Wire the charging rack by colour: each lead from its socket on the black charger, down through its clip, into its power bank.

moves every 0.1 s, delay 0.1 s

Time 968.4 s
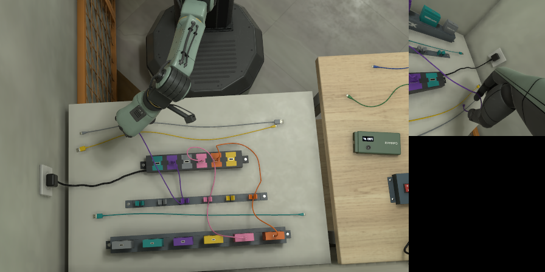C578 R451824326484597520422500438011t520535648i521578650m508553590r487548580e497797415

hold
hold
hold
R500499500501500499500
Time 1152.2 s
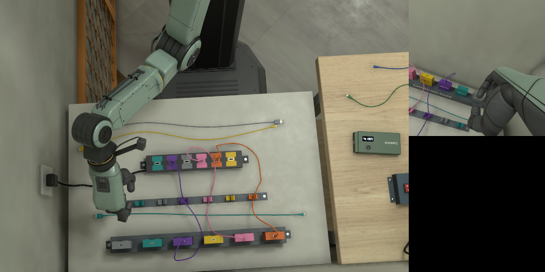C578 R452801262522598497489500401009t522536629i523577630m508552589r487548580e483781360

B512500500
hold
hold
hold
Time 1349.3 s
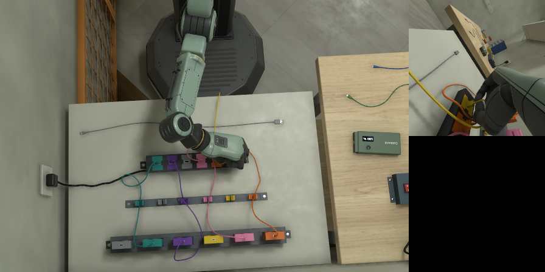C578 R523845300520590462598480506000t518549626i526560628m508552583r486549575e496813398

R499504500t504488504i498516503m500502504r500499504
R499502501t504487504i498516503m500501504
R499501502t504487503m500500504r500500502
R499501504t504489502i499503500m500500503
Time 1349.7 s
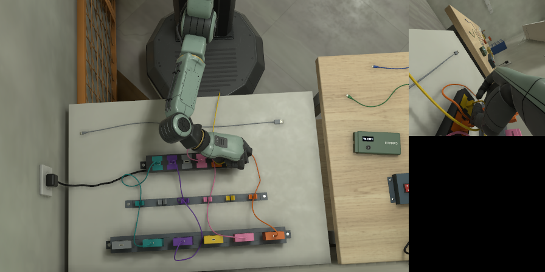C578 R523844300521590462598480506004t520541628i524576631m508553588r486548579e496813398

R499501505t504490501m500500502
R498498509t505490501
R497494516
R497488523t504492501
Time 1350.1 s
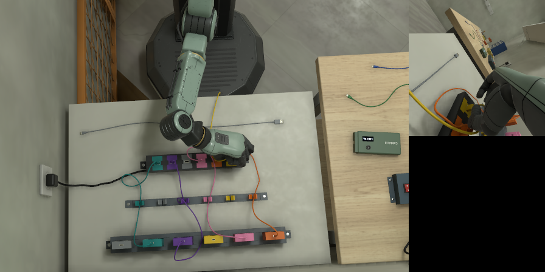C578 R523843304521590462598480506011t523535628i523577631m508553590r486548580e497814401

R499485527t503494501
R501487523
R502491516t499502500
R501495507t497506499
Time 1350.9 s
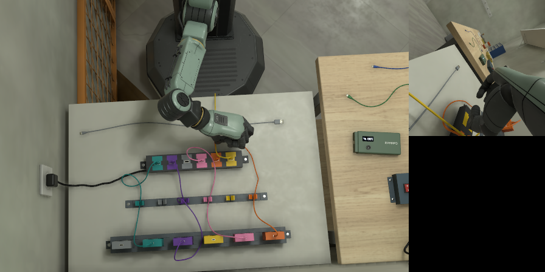C578 R523837314521590462598479506010t523535628i523577631m508553590r486548580e497817409

hold
hold
hold
hold
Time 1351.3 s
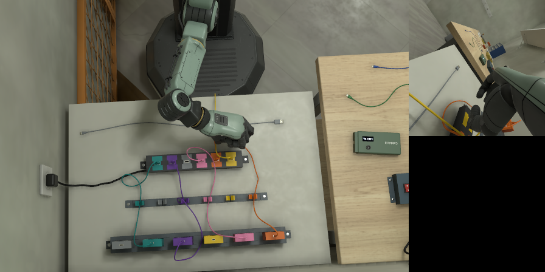C578 R523837314522590462598479506010t523536629i523577631m508553590r486548580e497817409

hold
hold
hold
hold
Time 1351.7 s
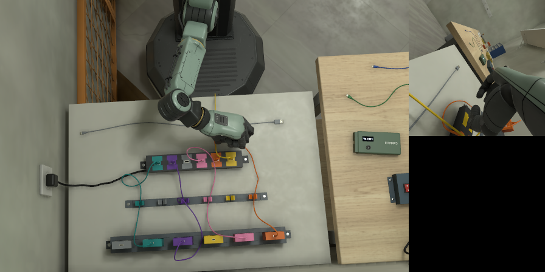C578 R523837314522590462598479506010t523536629i523577631m508553590r486548580e497817409

R504503508501500503500
R509506518503500506500
R515509532504499510500
R520512545505499513500
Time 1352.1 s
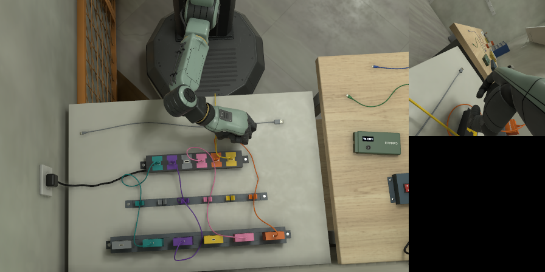C578 R528840325511593466599490506010t523536629i523577631m508553590r486548580e500818415

R523512552506499515500
R523511554507499517500
R521511552506499516500
R520511548506499515500
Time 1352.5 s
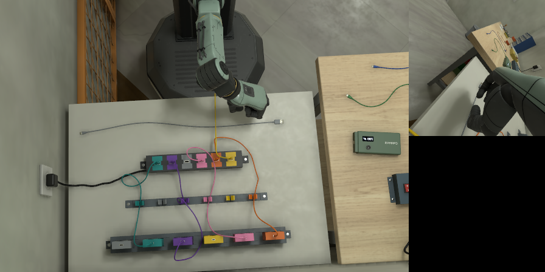C578 R536844345490596474599512507010t523536629i523577631m508553590r486548580e504820431

R518511544506500514500
R516512539505501514500
R515513536504502514500
R514515532503503513500
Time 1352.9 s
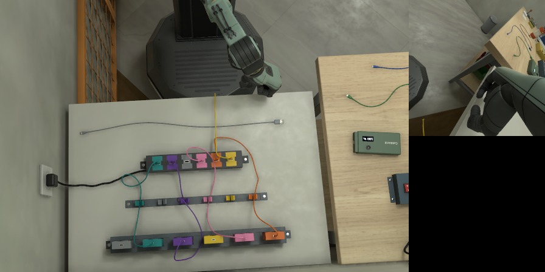C578 R542850364468593481594534507010t523536629i523577631m508553590r486548580e502821440

R512518528502505514500
R511520524500506515500
R510519518499506513500
R507516511499506509500
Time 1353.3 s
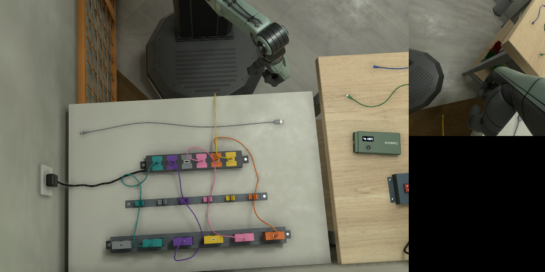C578 R546858375445582485583556498010t523536629i523577631m508553590r486548580e499820441

R504510506499504505500
hold
hold
hold
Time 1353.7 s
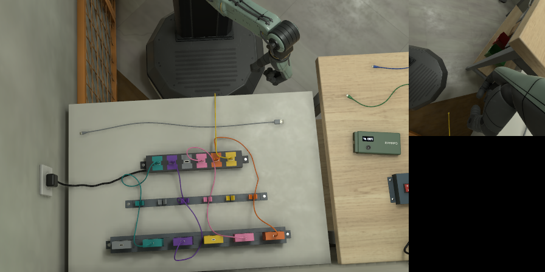C578 R547860376442580486581558496010t523536629i523577631m508553590r486548580e499820440

R500502500
R500508500e501508499
R500514500e501516499
R500519500e501520499
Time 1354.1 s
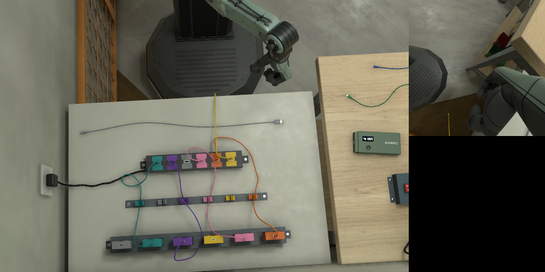C578 R547864376442580486581558496010t523536629i523577631m508553590r486548580e499824440

R500524499e500520500
R500526500e500520501
R500523500e500520500
R500520500e500520500
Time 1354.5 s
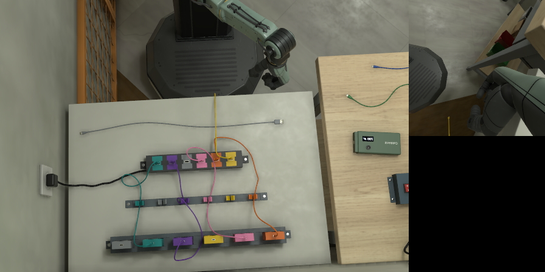C578 R547876376442580486581558496010t523536629i523577631m508553590r486548580e499833440

R499519500e500520500
R499519500e500520500
R500519500e501520499
R500519500e501520499
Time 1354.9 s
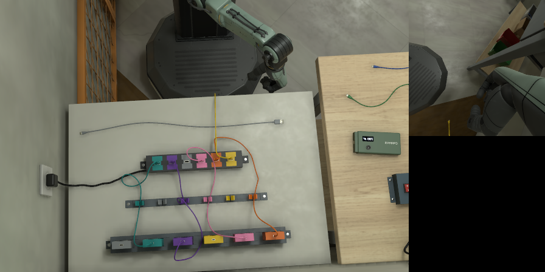C578 R547883376442580486582558496010t523536629i523577631m508553590r486548580e499842440

R500520500e501520499
R500521500e500520500
R500519500e501520499
R500516501e501520499
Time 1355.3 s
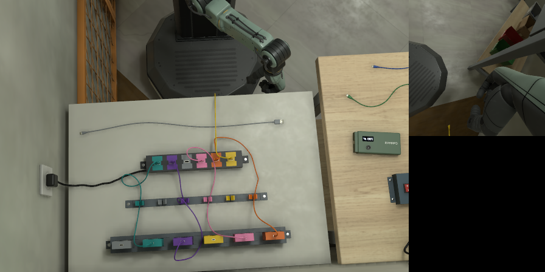C578 R547893376442580486581558496010t523536629i523577631m508553590r486548580e499851440

R500511500e502517498
hold
hold
hold
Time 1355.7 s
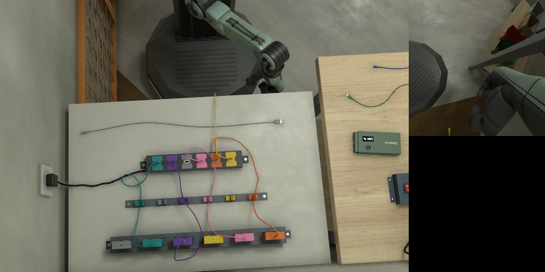C578 R547895376442580486582558496010t523536629i523577631m508553590r486548580e499855440

hold
hold
R500508499499503503500
R501517497496508507500
R500527491492513511500
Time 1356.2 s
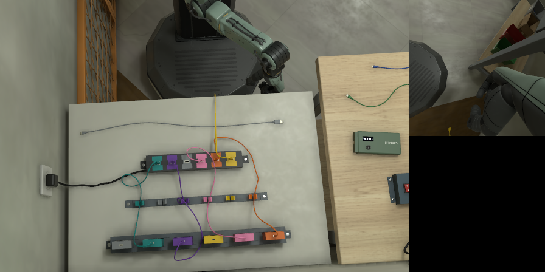C578 R547898376437577488578562489010t523536629i523577631m508553590r486548580e500855439

R497534485488518513500
R492536480485521513500
R487535477482522511500
R483529480479521509500
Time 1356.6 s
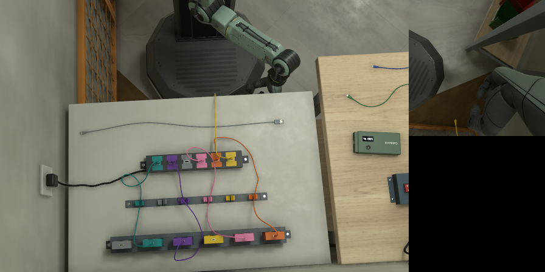C578 R542913367421561496555569454010t523536629i523577631m508553590r486548580e504856435

R480523485476520508500
R481515492474517507500
R484508498473515506500
R488502501471514505500
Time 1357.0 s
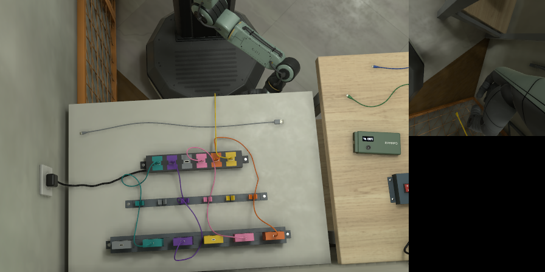C578 R534920364413550499530550419010t523536629i523577631m508553590r486548580e504856435

R492497502471513505500
R495493500472511505500
R497491498474510505500
R498493498481508504500
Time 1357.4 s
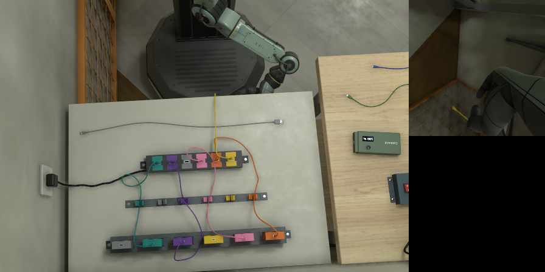C578 R531917363409542495511512401010t523536629i523577631m508553590r486548580e507855434

R499495498488505503500
R500497498494503501500
hold
hold
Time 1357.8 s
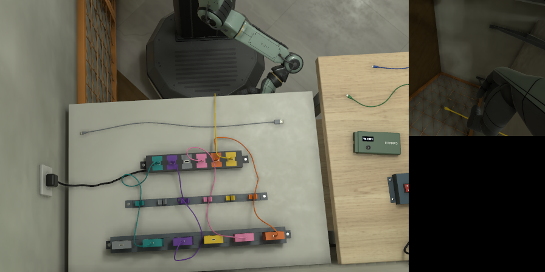C578 R531915363408539495505500400010t523536629i523577631m508553590r486548580e510855432

hold
B497500500
B488500500
B475500500
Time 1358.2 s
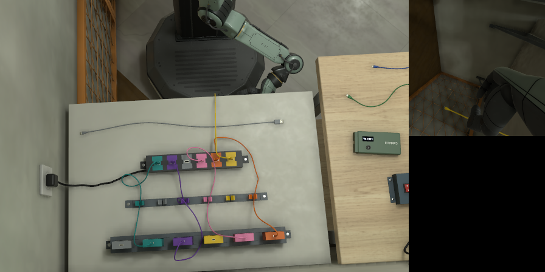C578 R531915364408539495505501400010t523536629i523577631m508553590r486548580e510855434

R499499502 B462500500
B454500501
B449500501
B448500501
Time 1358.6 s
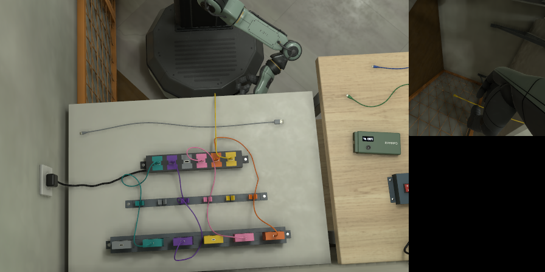C578 R530915381408539495505501400010t523536629i523577631m508553590r486548580e509855454

B451500501
B457500500
B466500500
B479500500
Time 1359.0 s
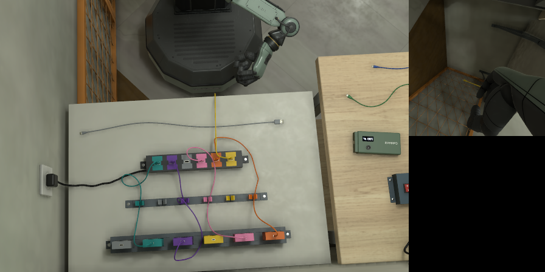C578 R529915404408539495506500400010t523536629i523577631m508553590r486548580e508855473

B492500500
hold
hold
hold
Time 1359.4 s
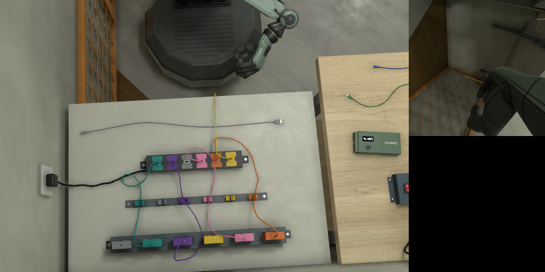C578 R529915405408539495506501400010t523536629i523577631m508553590r486548580e507855475

hold
hold
hold
R499503495503498499500
